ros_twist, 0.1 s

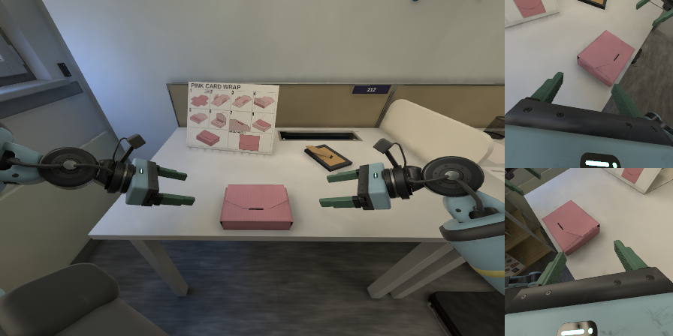R 602 -18 864, 7 83 -56, 100 -8 0, 90. L 449 326 868, 64 -50 -59, -62 -79 0, 90. Base. Camera 234 36 1179, 72 33 -61, 41 -91 0

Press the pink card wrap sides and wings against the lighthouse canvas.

finished: true
